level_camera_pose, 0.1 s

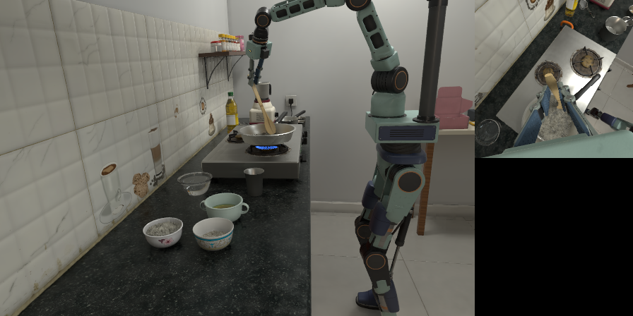R 68 109 1534, -16 89 43, 80 -14 58, 20. Base. Camera 501, -2 29 96, 100 6 0
R517527633484589543580486558020 B500500500

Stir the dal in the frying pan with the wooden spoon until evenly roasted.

R521530629491593537577483562000
